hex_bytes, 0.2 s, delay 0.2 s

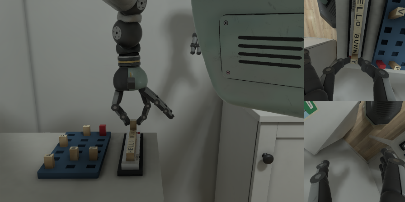R 203 79 961, 0 100 0, -62 0 -78, 126, tips 0 -75 145, 23 74 147, 0 74 147, -23 74 147. L -50 252 699, 5 100 -4, -100 5 -3, 14, tips 0 16 145, 23 -103 128, 0 -15 147, -23 -103 129. Base. Camera 325, 0 27 96, 100 -1 0

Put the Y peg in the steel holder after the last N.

80080080080080080000080080080080080080080080080080080080080C80A845800800800FF7800800800800800800800800800800800800800800800
